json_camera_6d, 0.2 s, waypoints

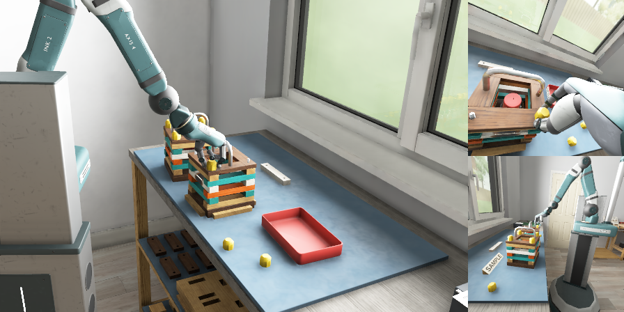R -61 19 1361, 0 79 61, 100 4 -6, 12, tips 14 27 125, 15 65 127, 6 43 74. Base. Camera 714, 3 -92 -38
{"arm": {"position": [-0.061, 0.019, 1.361], "rotation": [0.078, -0.609, 0.789, 0.997, 0.044, -0.065], "gripper": 0.012, "thumb": [0.014, 0.027, 0.125], "index": [0.015, 0.065, 0.127], "middle": [0.006, 0.043, 0.074]}, "base": [0.000, 0.000, 0.000]}

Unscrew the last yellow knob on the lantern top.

{"arm": {"position": [-0.061, 0.020, 1.360], "rotation": [-0.007, -0.553, 0.833, 1.000, 0.011, 0.015], "gripper": 0.000, "thumb": [0.016, 0.040, 0.120], "index": [0.018, 0.047, 0.120], "middle": [0.006, 0.043, 0.072]}, "base": [0.000, 0.000, 0.000]}
